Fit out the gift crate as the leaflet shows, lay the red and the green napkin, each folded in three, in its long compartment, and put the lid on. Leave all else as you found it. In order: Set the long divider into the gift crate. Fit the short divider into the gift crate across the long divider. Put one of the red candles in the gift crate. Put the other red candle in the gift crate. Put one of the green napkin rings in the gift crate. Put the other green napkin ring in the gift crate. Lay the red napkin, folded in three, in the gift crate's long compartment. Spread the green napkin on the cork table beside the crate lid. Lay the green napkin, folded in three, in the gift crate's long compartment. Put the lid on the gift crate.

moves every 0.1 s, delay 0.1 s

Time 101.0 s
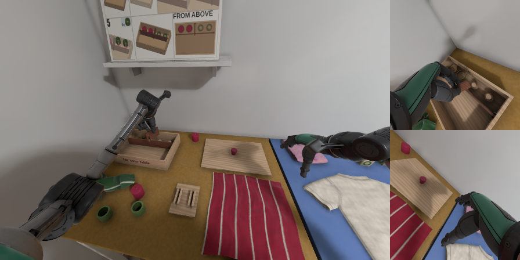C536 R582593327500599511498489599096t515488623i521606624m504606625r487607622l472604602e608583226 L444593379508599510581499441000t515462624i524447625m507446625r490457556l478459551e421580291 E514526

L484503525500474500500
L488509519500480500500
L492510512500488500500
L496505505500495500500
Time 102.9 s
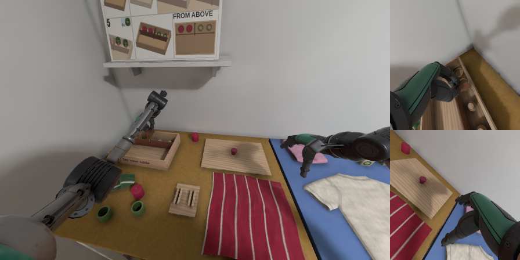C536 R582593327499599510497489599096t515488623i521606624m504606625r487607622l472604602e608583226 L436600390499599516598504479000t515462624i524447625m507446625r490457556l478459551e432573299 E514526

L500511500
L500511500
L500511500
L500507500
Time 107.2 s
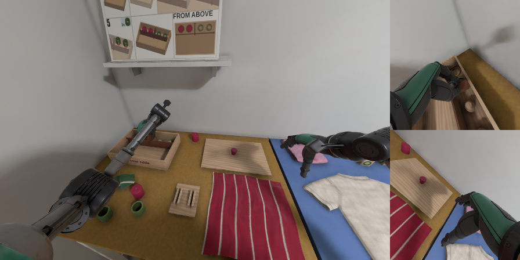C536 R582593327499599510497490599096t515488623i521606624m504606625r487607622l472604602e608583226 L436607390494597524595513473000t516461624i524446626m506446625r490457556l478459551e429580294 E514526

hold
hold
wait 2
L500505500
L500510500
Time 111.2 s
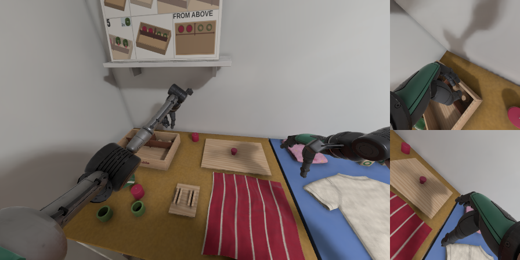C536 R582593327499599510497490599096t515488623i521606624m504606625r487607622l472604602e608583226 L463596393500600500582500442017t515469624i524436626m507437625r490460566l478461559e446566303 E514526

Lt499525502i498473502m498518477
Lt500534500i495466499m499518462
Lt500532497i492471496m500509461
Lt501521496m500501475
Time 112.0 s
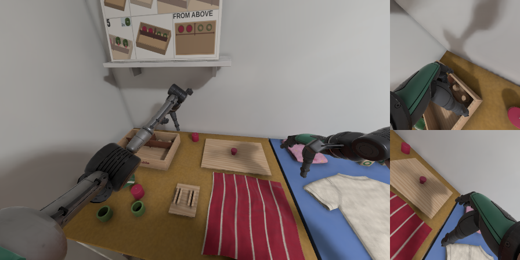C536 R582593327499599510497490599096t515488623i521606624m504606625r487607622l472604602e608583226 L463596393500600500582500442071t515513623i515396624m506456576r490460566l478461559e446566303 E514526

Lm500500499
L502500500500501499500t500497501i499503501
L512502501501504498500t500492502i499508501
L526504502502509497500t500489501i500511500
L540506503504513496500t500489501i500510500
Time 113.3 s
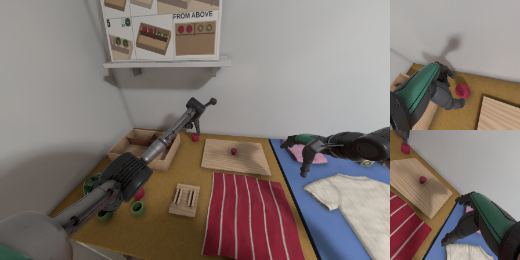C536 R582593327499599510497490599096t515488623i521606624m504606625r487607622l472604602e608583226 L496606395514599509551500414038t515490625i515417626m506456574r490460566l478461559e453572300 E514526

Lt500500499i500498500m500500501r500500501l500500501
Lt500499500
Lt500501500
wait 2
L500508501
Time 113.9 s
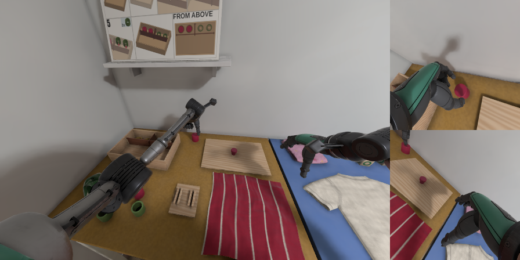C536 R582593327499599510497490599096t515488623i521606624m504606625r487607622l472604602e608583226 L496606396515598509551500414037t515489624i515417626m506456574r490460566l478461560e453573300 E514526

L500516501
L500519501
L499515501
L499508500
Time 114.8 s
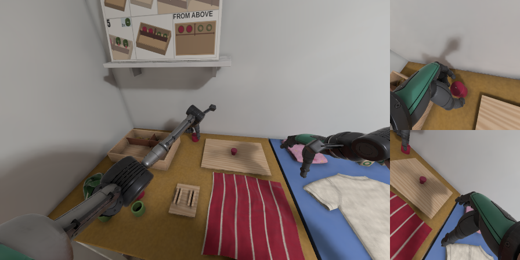C536 R582593327499599510497489599096t515488623i521606624m504606625r487607622l472604602e608583226 L496614396515598509551500414036t515488624i515417626m506456574r490460566l478461560e453574299 E514526

Lt500496500i500505500
Lt500496500i500505500
Li500505500
Lt500496500i500506500
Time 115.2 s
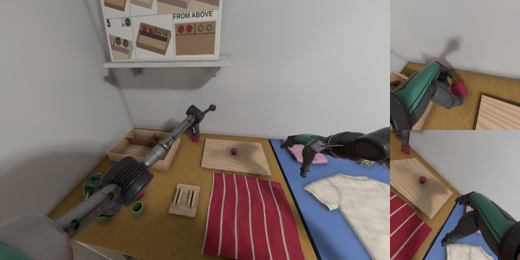C536 R582593327499599510497490599096t515488623i521606624m504606625r487607622l472604602e608583226 L496614396515598509551500414028t515483624i515424626m506456574r490460566l478461560e453574299 E514526

Lt500496500i500506500
Lt500496500i500506500
Lt500498499i500503499
Lt500494499i501507499m500500499r500500498l501500499
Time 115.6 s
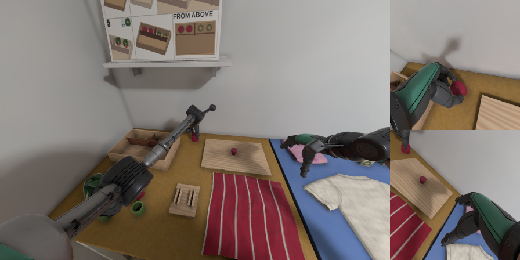C536 R582593327499599510497490599096t515488623i521606624m504606625r487607622l472604602e608583226 L496614396515598509551500414022t515480625i515429626m506456574r490460566l478461560e453574299 E514526

Lt500489498i501510498m500500497r500500497l501500497
L500497500t501488498i502511498
L500486500t501487498i501512497m500500497r500500497l501500497
L500471500m500500497r500500497l501500497
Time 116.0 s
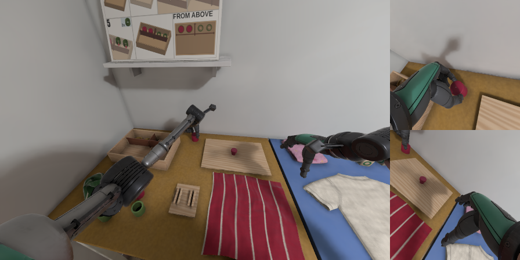C536 R582593327499599510497490599096t515488623i521606624m504606625r487607622l472604602e608583226 L496613396515598509551500414021t515479624i516430626m506456571r490460563l479461557e453574299 E514526

L496458500m500500497
L490453500m500500497r500500497l500500498
L474464499499498500500m500500497l500500498
L459479500499497500500m500500497r499500497l500500498
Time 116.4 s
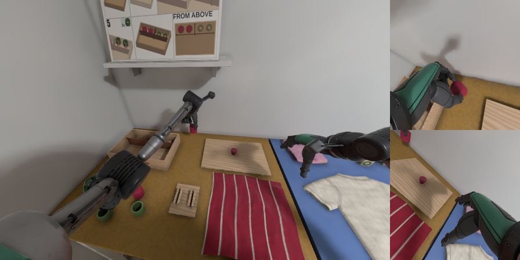C536 R582593327499599511497489599096t515488623i521606624m504606625r487607622l472604602e608583226 L493596396515598510551500414021t515479624i515430625m506456568r491460560l479461554e452571301 E514526

L449493501500497500500
L446497501500497500500m500500497r500499498l500499499e465507496
L446500500500496500500e466505495
L446499501500496500500e469503494
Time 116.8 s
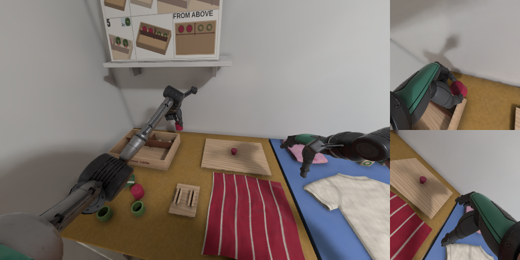C536 R582593327499599510497490599096t515488623i521606624m504606625r487607622l472604602e608583226 L472593396515598510556500417021t515479624i515430625m506456564r490460558l479460552e440572300 E514526

L447499501500496500500m500499499r499499499l500499499e472502493
L447499501499496500500e473501493
L447499500499497500500
L446499500500497500500r500498499l500499499
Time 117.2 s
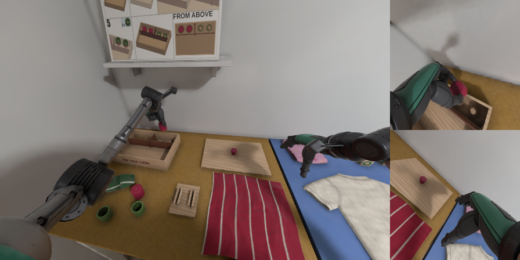C536 R582593327499599510497490599096t515488623i521606624m504606625r487607622l472604602e608583226 L450593397514598510560499420021t515479624i515430625m506455563r490459557l478459551e428573298 E514526

L446499501500496500500
L447499501500496500500
L447499500500496500500
L449501500500497500500
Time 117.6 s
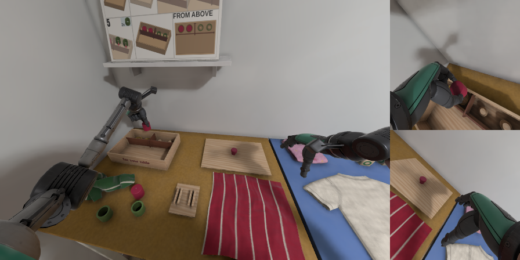C536 R582592327499599511497489599096t515488623i521606624m504606625r487607622l472604602e608583226 L427593397514599510564499423021t515479624i515430625m506455563r490457556l478458551e418572295 E514526

L458508501500497500500
L470517500
L484523500
L494522500501499500500
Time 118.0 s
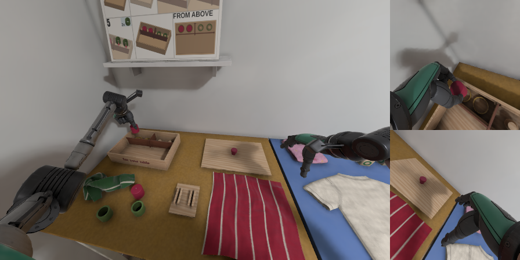C536 R582592327499599510497489599096t515488623i521606624m504606625r487607622l472604602e608583226 L411598398514599510567498426021t515479624i515430625m506455563r490457556l478458551e412572292 E514526

L501514500
hold
hold
hold
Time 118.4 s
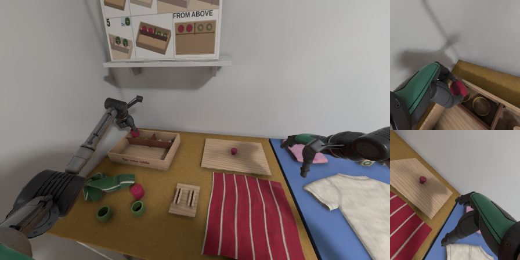C536 R582592327499599510497490599096t515488623i521606624m504606625r487607622l472604602e608583226 L411603398514598511567499426021t515479624i515430625m506455563r490457556l478458551e412574290 E514526

hold
L500503498
L500507497
L500511497
L500513498
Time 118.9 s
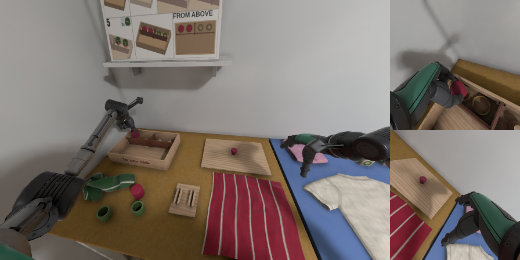C536 R582593327499599510497490599096t515488623i521606624m504606625r487607622l472604602e608583226 L411605397514598511567499426021t515479624i515430625m506455563r490457556l478458551e412575290 E514526

L500513499
L500511500
L500509500
L500508499e498500499
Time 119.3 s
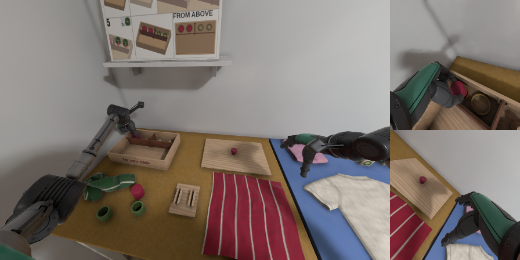C536 R582593327499599510497490599096t515488623i521606624m504606625r487607622l472604602e608583226 L411610397514598511567499426021t515479624i515430625m506455563r490457556l478458551e412576289 E514526

L500505499
hold
L500500500
hold
Lt500490498i501509498
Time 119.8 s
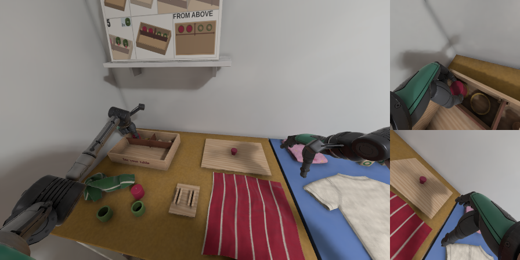C536 R582593327499599510497490599096t515488623i521606624m504606625r487607622l472604602e608583226 L411613397514598511567499426021t515479624i515430625m506455563r490457556l478458551e411577288 E514526

Lt500497500i500503500
Lt500501500i500499500
Lt500502500i500499500
Lt500502500i500498500
Lt500502500i500498500
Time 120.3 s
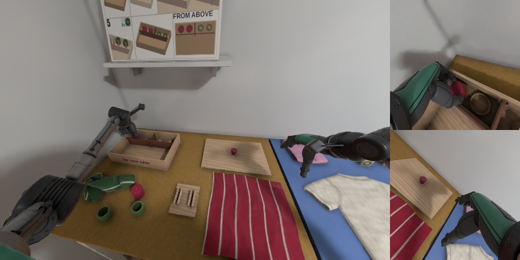C536 R582593327499599510497490599096t515488623i521606624m504606625r487607622l472604602e608583226 L411612397514598511567499426024t515481625i514428626m506455563r490457556l478458551e412577288 E514526

Lt500504500i500495500m500500502r500501501l500501501
Lt500502500m500501506r500501502l501503503
Lr500502506l500501504
Lt500499500i501497500m500500506r500501504l500501503
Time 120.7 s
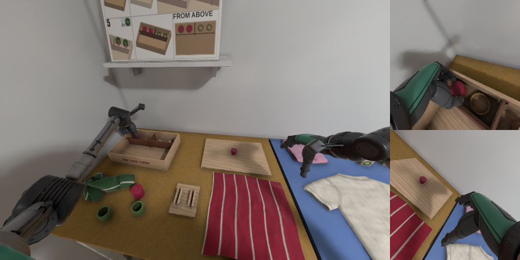C536 R582593327499599510497490599096t515488623i521606624m504606625r487607622l472604602e608583226 L411612397514598511567499426029t515484625i514425626m506456565r490458557l478460552e411577288 E514526

L500498500m500500506l501500506
L500485500i501498500r500502503l501501504
L500472498500502500500r500502504l501500504
L504469487500509500500m500500501l500500502
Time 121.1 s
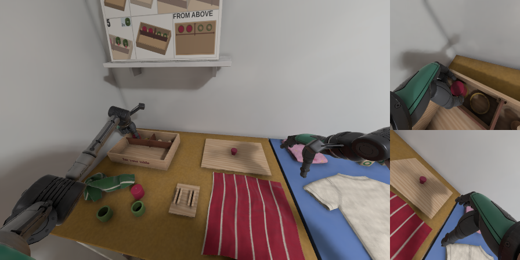C536 R582593327499599510497490599096t515488623i521606624m504606625r487607622l472604602e608583226 L411610397514598511567499426029t515484625i515422626m506456573r490459562l479461558e411576289 E514526

L509476474500517500500i499501500r500500502
L512487464500524500500r500499501
L514495461500527500500r500499501
L515499461500528500500
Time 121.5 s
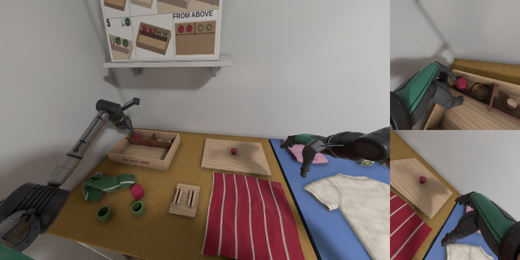C536 R582593327499599510497490599096t515488623i521606624m504606625r487607622l472604602e608583226 L414601388515598508550499414029t515483625i515423626m506456574r490461565l479461560e403577282 E514526

L515499462500528500500e473499468
L515499462500529500500
L514499463500529500500
L514500464500528500500
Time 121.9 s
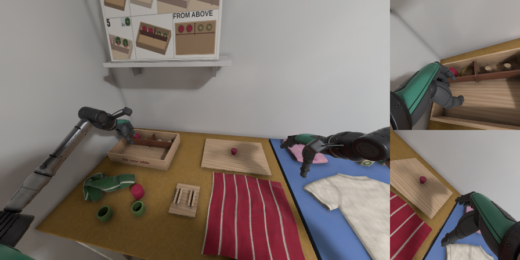C536 R582593327499599510497490599096t515488623i521606624m504606625r487607622l472604602e608583226 L420600371517599502513500401029t515483625i515423626m506456574r490460566l479461560e392578268 E514526

L514500464500528500500
L514500464500528500500
L514500464500529499500
L514501463499529499500
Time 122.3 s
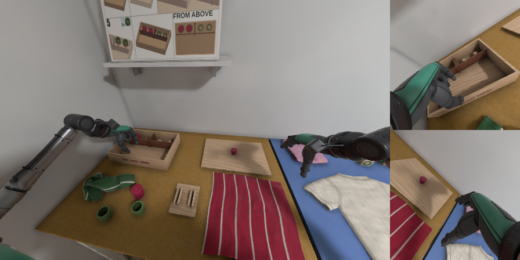C536 R582593327499599510497490599096t515488623i521606624m504606625r487607622l472604602e608583226 L425600356515599496474500403029t515483625i515423626m506456574r490460566l479461560e387577258 E514526

L514501463499528500500
L514501462500528500500
L515500461500528500500
L515500460499528500500
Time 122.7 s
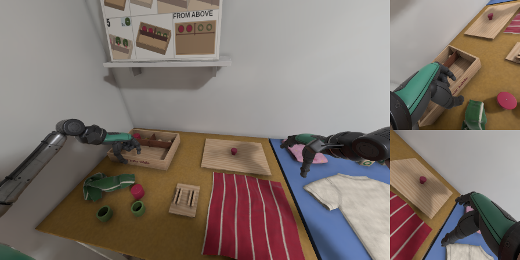C536 R582593327499599510497490599096t515488623i521606624m504606625r487607622l472604602e608583226 L431600341513599491438500421029t515483625i515423626m506456574r490460566l479461560e386578252 E514526

L515501460499528500500
L514506461499528500500
L513511465499527500500
L510515473499524500500
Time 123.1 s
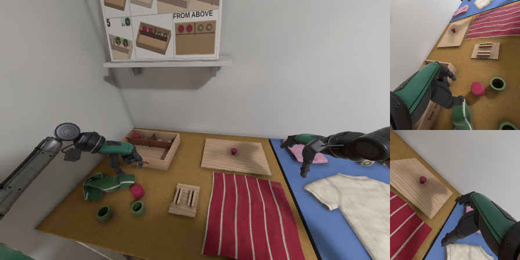C536 R582593327499599510497490599096t515488623i521606624m504606625r487607622l472604602e608583226 L437601324507599487413500451029t515483625i515423626m506456574r490460566l479461560e385580247 E514526

L507517483499518499500
L503512492500510499500
hold
L500500499
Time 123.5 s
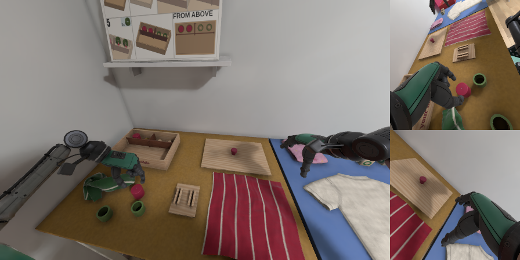C536 R582593327499599510497490599096t515488623i521606624m504606625r487607622l472604602e608583226 L440607316504599485403500476029t515483625i515423626m506456574r490460566l479461560e386581246 E514526

hold
hold
hold
L501508500t500505500i500495500
L502516500t500506500
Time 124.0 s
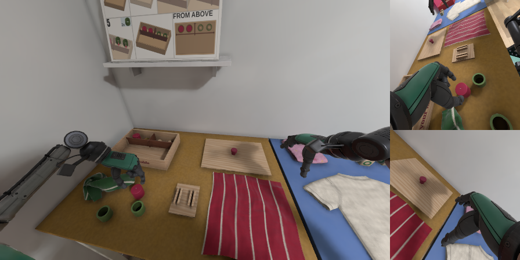C536 R582593327499599510497490599096t515488623i521606624m504606625r487607622l472604602e608583226 L440607316504599485403500476029t515483625i515423626m506456574r490460566l479461560e386581246 E514526

L501519499
L500515500
L500508500
hold
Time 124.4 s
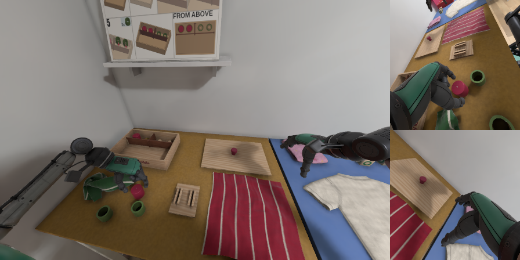C536 R582593327499599510497490599096t515488623i521606624m504606625r487607622l472604602e608583226 L440614316504599485403500476036t515489625i515418626m506456574r490460566l479461560e387582244 E514526

hold
hold
Lt500494500i500505500
hold
Lt500494500i500505500
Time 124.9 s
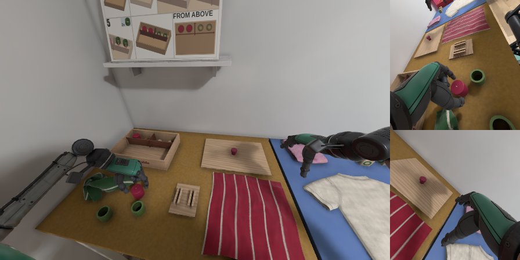C536 R582593327499599510497490599096t515488623i521606624m504606625r487607622l472604602e608583226 L440614316504599485403500476033t515487625i515420626m506456574r490460566l479461560e387582244 E514526

Lt500496500i500506500
Lt500496500i500506500
Lt500496500i500506500
Lt500496500i500506500
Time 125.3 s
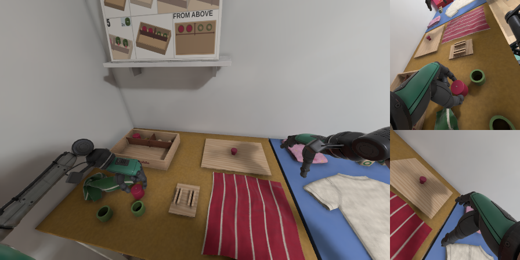C536 R582593327499599510497490599096t515488623i521606624m504606625r487607622l472604602e608583226 L440614316504599485403500476024t515481625i515427626m506456574r490460566l479461560e387582244 E514526

Lt500495500i500502500
Lt501497499i501505499
Lt501493498i502508498m500500498r500500499l500500498
Lt501489498i502513497m500500497r500500497l501500497
Lt500488498m500500497
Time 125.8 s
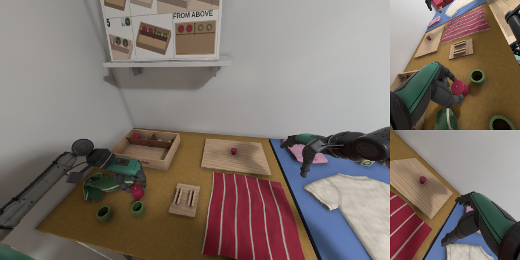C536 R582593327499599510497490599096t515488623i521606624m504606625r487607622l472604602e608583226 L440614316504599485403500476022t515480624i515429626m507456573r490460566l479461559e387582244 E514526

L500492500m500500497r500500497l501499497
L500478500t501488498m500500497r500500497
L500463502500499500500m500500497l500500498
L499452507500495500500m500500497r500500497l500500498
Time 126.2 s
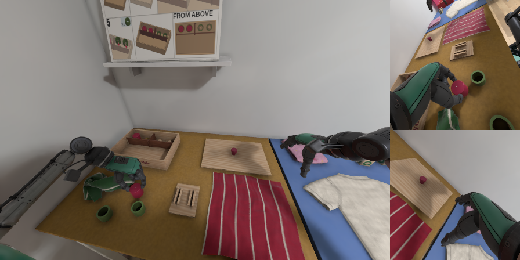C536 R582593327499599510497490599096t515488623i521606624m504606625r487607622l472604602e608583226 L440611316504599485403500476021t515479624i515430625m507456569r490460562l479460555e386582245 E514526

L496458516499489500500
L494474528500481500500m500500497r500499497l500499498
L492489535500475500500
L492496536500473500500m500500497l500499498
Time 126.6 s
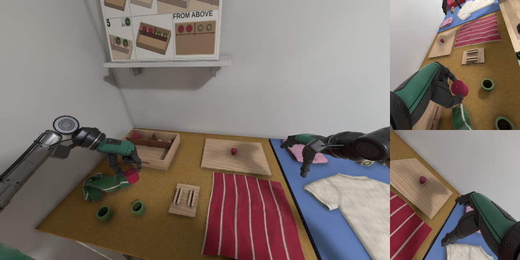C536 R582593327499599511498489599096t515488623i521606624m504606625r487607622l472604602e608583226 L439595323506599486408500461021t515479624i515430625m507456566r490460559l479460553e384577251 E514526

L492499535500472500500m500499498r499499499
L493500534501472500500
L493500532501472500500
L493500532501473500500t502488498r500499499l500499499
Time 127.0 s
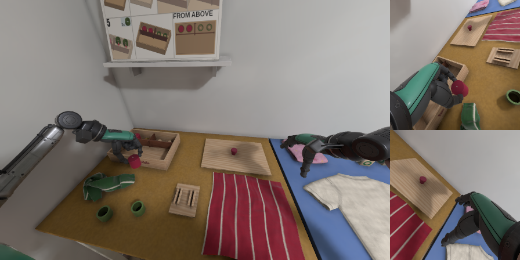C536 R582593327499599510498490599096t515488623i521606624m504606625r487607622l472604602e608583226 L436594337511599488430500429021t515479624i515430625m507455563r490459557l478459551e384575254 E514526

L493500531501473500500
L493500531501472500500
L493500531500472500500
L493501530500472500500
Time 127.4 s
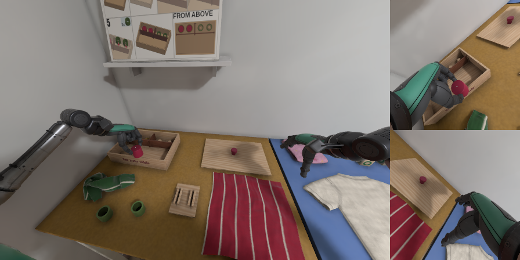C536 R582593327500599510497490599096t515488623i521606624m504606625r487607622l472604602e608583226 L433594350515599494462500408021t516479624i515430625m507455563r490458556l478458551e384573258 E514526

L493501530501472500500
L494501531501473500500
L493500531501473500500
L493501531500472500500
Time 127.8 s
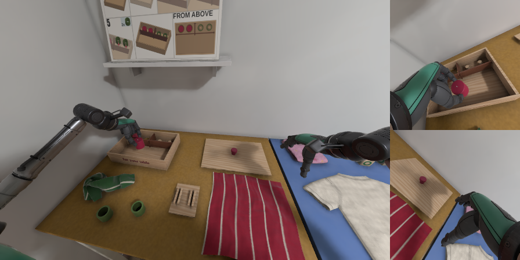C536 R582593327500599510498489599096t515488623i521606624m504606625r487607622l472604602e608583226 L431594363517599500500500400021t516479624i515430625m507455563r490458556l478458551e387572266 E514526

L493501532500472500500
L494501533500473501500
L493501534500473501500
L493501535500472500500
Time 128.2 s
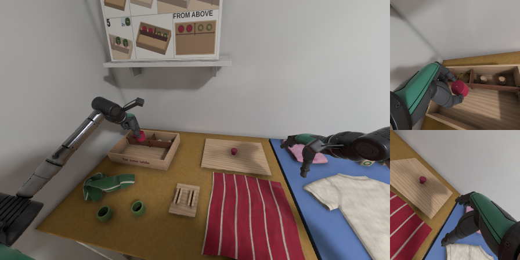C536 R582593327500599510498490599096t515488623i521606624m504606625r487607622l472604602e608583226 L428594377516599506538500408021t516479624i515430625m507455563r490458556l478458551e397574277 E514526

L494506533500475500500
L496514528500479501500
L498521519500486501500
L499525509500493501500
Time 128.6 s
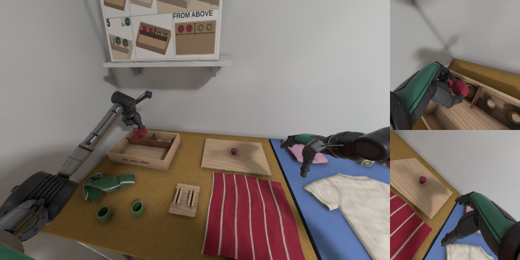C536 R582593327500599510498490599096t515488623i521606624m504606625r487607622l472604602e608583226 L425596391513599511568500426021t516479624i515430625m507455563r490458556l478458551e409573289 E514526

L499521502
hold
hold
L501500500
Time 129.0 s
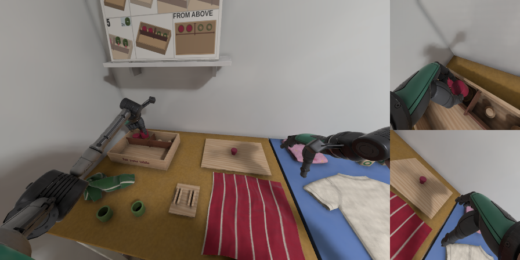C536 R582593327500599510497490599096t515488623i521606624m504606625r487607622l472604602e608583226 L425604393511599512572500431021t516479624i515430625m507455563r490458556l478458551e413575290 E514526

hold
hold
hold
L500503499
L501508498
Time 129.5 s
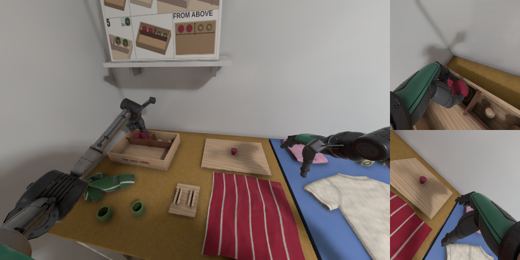C536 R582593327499599510497490599096t515488623i521606624m504606625r487607622l472604602e608583226 L425604393511599512572500431021t516479624i515430625m507455563r490458556l478458551e413575290 E514526

L501512498
L500513499
L499512500
L500510500
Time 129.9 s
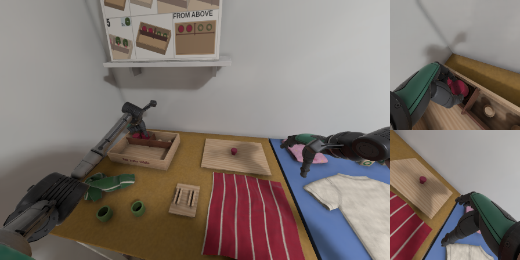C536 R582593327499599510497490599096t515488623i521606624m504606625r487607622l472604602e608583226 L425608393511599512572500431021t516479624i515430625m507455563r490458556l478458551e413577289 E514526

L500508500
L500507500
L500507500
L500503500
